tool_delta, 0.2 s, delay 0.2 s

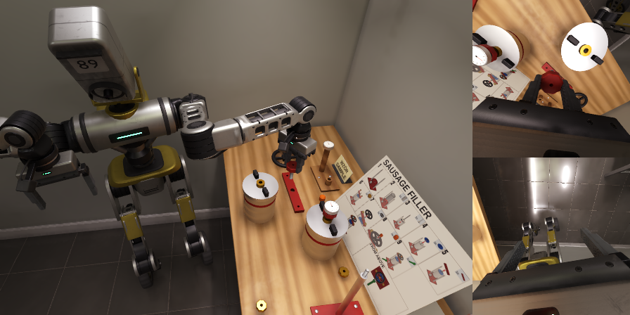R -430 529 441, 0 100 0, -93 0 -37, 110. L 176 620 639, 1 100 -1, -63 2 78, 38. Base. Camera 891, -1 67 74, 100 1 0

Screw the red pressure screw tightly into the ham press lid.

R500500500 L552563501498500444488 B500500500
